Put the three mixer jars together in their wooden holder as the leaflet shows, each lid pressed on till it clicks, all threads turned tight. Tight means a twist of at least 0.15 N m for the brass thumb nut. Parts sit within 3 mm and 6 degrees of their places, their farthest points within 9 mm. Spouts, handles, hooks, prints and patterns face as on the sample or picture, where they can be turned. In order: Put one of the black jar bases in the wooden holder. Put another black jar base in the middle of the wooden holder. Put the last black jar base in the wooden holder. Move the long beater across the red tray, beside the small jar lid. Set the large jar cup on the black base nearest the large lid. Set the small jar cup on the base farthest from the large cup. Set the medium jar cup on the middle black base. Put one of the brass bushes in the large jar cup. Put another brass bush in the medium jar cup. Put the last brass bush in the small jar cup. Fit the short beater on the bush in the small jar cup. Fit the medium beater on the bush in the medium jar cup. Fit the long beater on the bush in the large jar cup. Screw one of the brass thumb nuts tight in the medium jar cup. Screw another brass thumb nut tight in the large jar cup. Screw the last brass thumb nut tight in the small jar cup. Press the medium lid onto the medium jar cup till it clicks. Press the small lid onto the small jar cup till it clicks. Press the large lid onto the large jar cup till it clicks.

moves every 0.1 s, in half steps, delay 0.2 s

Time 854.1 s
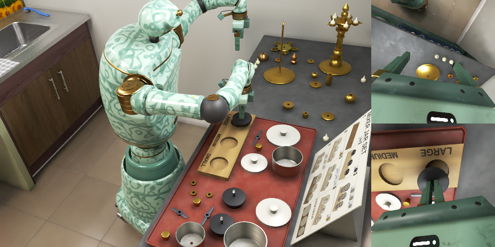C539 R535745557500600500524500597007e506683492 L544717659500600500525500597110e502686712

R498518500
R498514500500500498500
R500508500
hold
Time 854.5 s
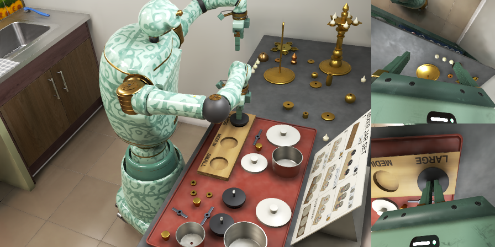C539 R534750560500600500524500597007e507686494 L544717659500600500525500597110e502686712

hold
hold
R500500500500500500514
hold
hold
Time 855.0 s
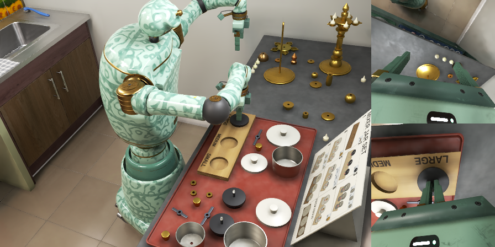C539 R534750560500600500524500597007e507686494 L544717659500600500525500597110e502686712

R498500500
R498494500
R498482500
R500466500
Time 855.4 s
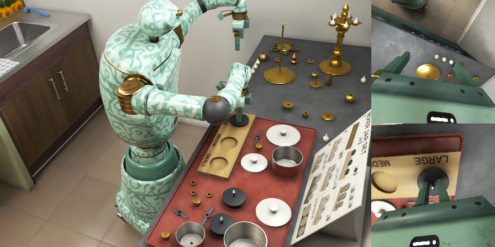C539 R534751560500600500524500597021e507686494 L544717659500600500525500597110e502686712

R500456500
R496460487498500500505e492478488
R493472462
R488486435
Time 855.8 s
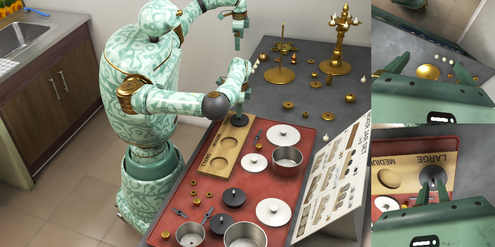C539 R534743560500600500524500597024e507682494 L544717659500600500525500597110e502686712

R485492409
R482496395
R481498390
R481498390
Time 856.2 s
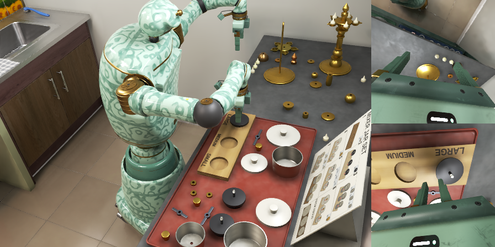C539 R531741545501600500524500597026e501680483 L544717659500600500525500597110e502686712

R481500390e425516426
R481500390500500502500
R481502390
R483502391
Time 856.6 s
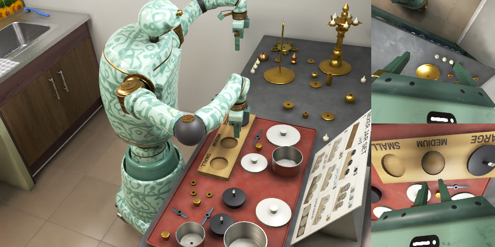C539 R528741522501600500524500597026e486682466 L544717659500600500525500597110e502686712

R481502390500502500500
R481502388
R481502390
R483502391
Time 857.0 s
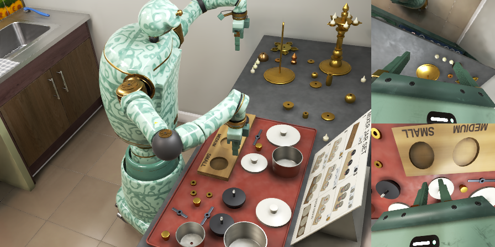C539 R524741499500600501525499597026e469685455 L544717659500600500525500597110e502686712

R483502391
R482502393
R483502399
R486502416
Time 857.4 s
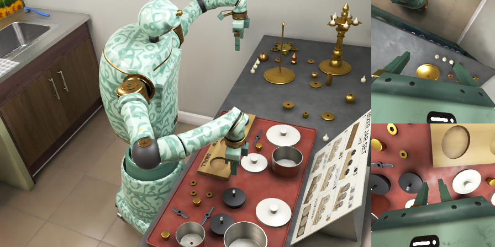C539 R521742476500600501525499597026e455687450 L544717659500600500525500597110e502686712

R489500441
R493498464
R496498481
R498500491
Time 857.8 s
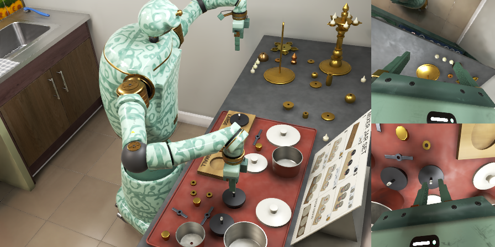C539 R518742461500600500525500597026e447688448 L544717659500600500525500597110e502686712

hold
hold
hold
R502510502
R504522503
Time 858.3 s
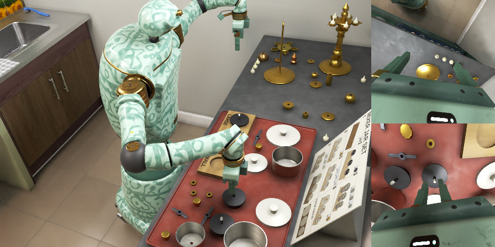C539 R518742459500600500525500597026e446688448 L544717659500600500525500597110e502686712

R504536503
R502542500
R500538500
R500526500
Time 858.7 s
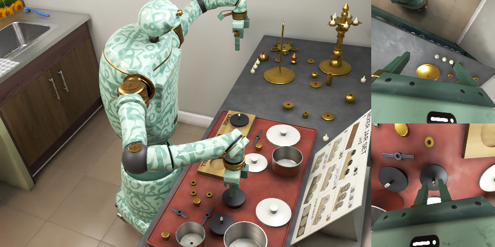C539 R518748459500600500525500597026e447690448 L544717659500600500525500597110e502686712

hold
hold
hold
R498500502500500500474
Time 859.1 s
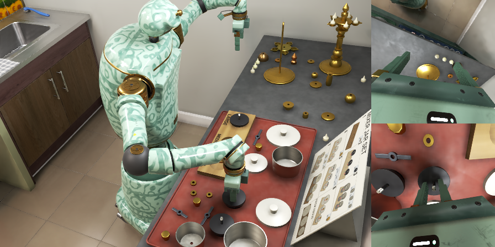C539 R519752459500600500525500597026e447692448 L544717659500600500525500597110e502686712

hold
hold
R500498500
R500490502
R501476506
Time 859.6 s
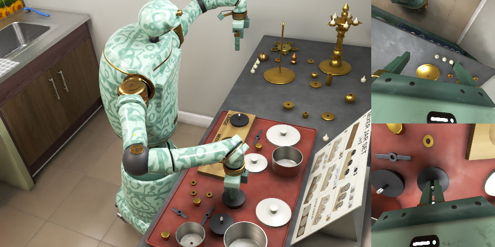C539 R518752459500600500525500597007e447692448 L544717659500600500525500597110e502686712

R503466529
R506464562
R511468592
R512476604500498500500
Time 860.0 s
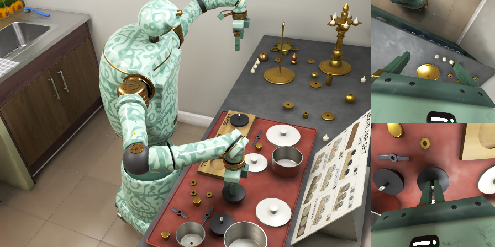C539 R519748463500600500525500597007e448691448 L544717659500600500525500597110e502686712

R513482613
R512488614
R512492614502498500500
R512498614
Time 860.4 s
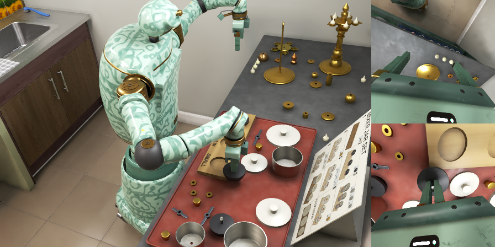C539 R521743485500600499524501597007e456689450 L544717659500600500525500597110e502686712

R513500613500498500500
R511504610500498500500
R509506591
R506506564
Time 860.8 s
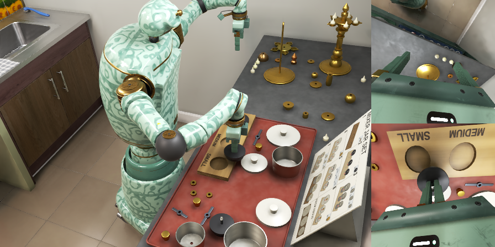C539 R524743509500600499523501597007e472687456 L544717659500600500525500597110e502686712

R504504533
hold
R500498502
hold
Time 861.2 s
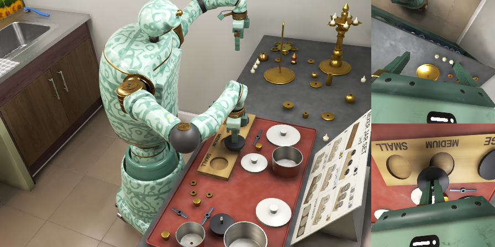C539 R525745521500600500523500597007e482686463 L544717659500600500526500597110e502686712

hold
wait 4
R490500518
R481502535
R477508542
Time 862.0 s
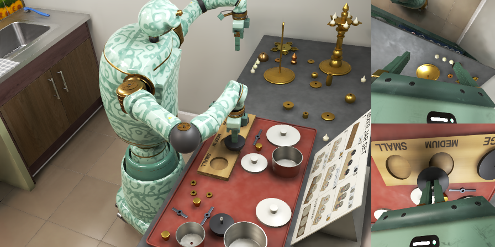C539 R525744521500600500523500597007e482686463 L544717659500600500525500597110e502686712

R479512537
R486518522
R494520509
R498518502
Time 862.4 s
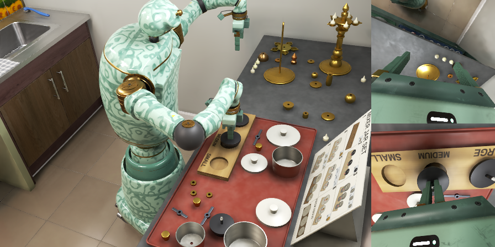C539 R521746528500600500523500597007e486686465 L544717659500600500525500597110e502686712

R500514500
hold
R498502500
hold
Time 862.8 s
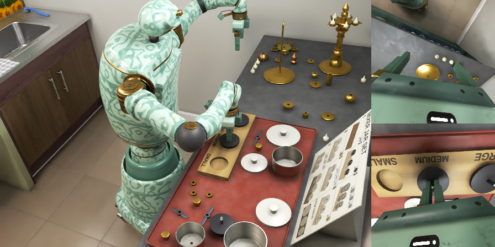C539 R521750529500600500523500597007e486689466 L544717659500600500525500597110e502686712

hold
R500500500500500500514
hold
hold
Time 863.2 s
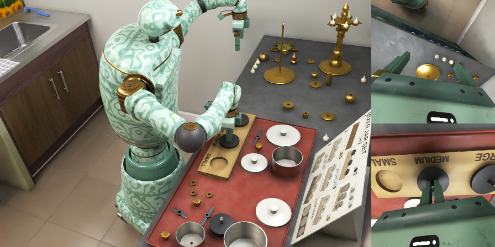C539 R521750529500600500523500597007e486689466 L544717659500600500525500597110e502686712

hold
R498492500
R498480500
R500468500
R500458500
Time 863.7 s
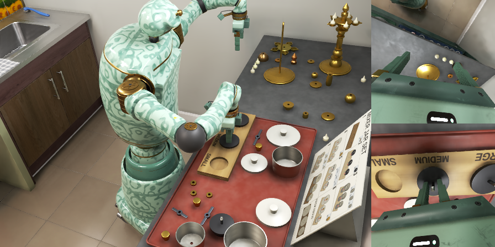C539 R521750529500600500523500597021e486689466 L544717659500600500525500597110e502686712

R496458487500500500505
R493472464
R488486438
R484492413500502500500
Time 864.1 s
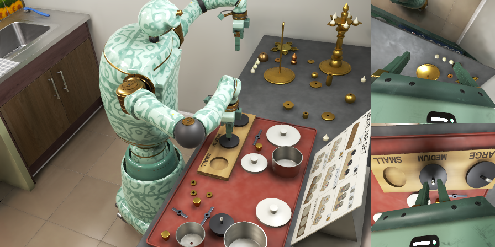C539 R521743528500600500523500597026e485683465 L544717659500600500525500597110e502686712

R483496401
R482498395500502500500
R482500395
R482500395498504502500
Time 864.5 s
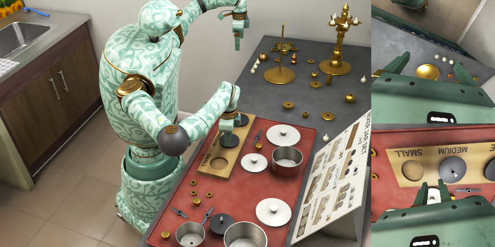C539 R518740512500600501523499597026e471684456 L544717659500600500525500597110e502686712

R482500395
R482502395
R482502395500502500500
R482502393
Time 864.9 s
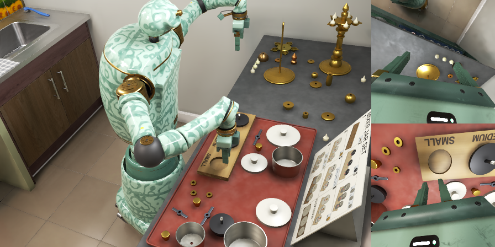C539 R515741490500600500525500597026e454686450 L544717659500600500525500597110e502686712

R482502395498504500500
R482502395
R481502397
R483502397500502500500
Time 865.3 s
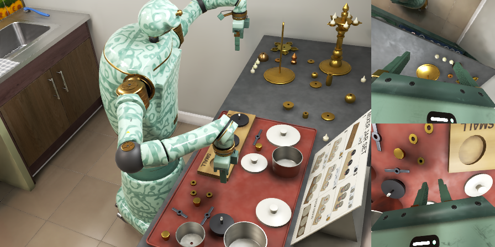C539 R511741468500600500527500596026e441688448 L544717659500600500525500597110e502686712

R483502399
R484502405498502500500
R489500422498502500500
R492500446
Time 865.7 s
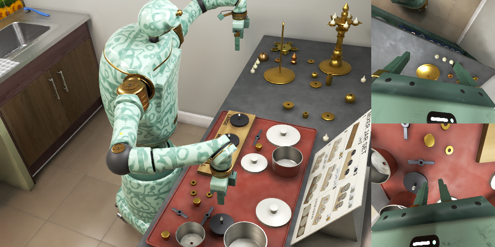C539 R507742446500600501528499596026e435689447 L544717659500600500525500597110e502686712

R496500469
R497500483
hold
R500498498
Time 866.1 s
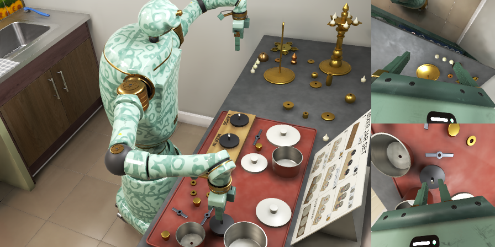C539 R505742433500600500529500596026e435689447 L544717659500600500525500597110e502686712

R500498500
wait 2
R502510502
R505522505
R505536505
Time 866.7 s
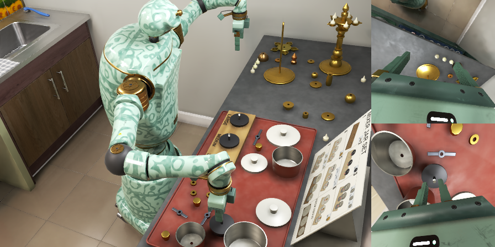C539 R505742432500600500529500596026e435689447 L544717659500600500525500597110e502686712

R502542502500502500500
R500536500
R498524500
R500512500
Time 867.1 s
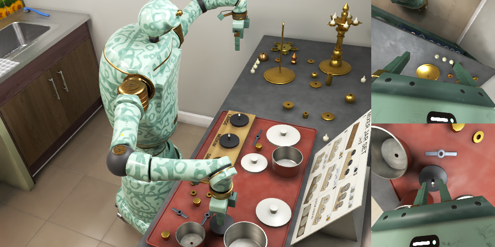C539 R506749433500600500529500596026e436690447 L544717659500600500525500597110e502686712

hold
hold
R498498500500500500474
hold
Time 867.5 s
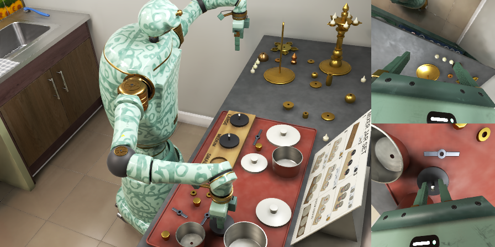C539 R506752433500600500530500595026e436691447 L544717659500600500525500597110e502686712

hold
hold
R500496502
R500488508
R502476521
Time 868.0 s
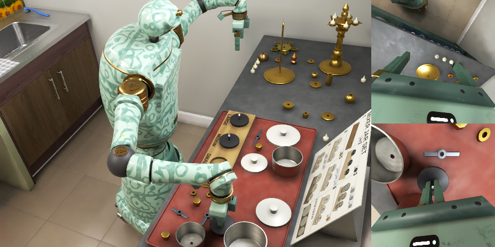C539 R506752433500600500530500595007e436691447 L544717659500600500525500597110e502686712

R505472550
R509474579
R511478598
R512482606e516490499
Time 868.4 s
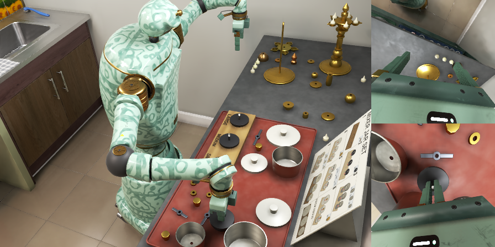C539 R507749438500600500530500595007e435690447 L544717659500600500525500597110e502686712

R511484612e522488500
R512486614
R512488614
R511492610
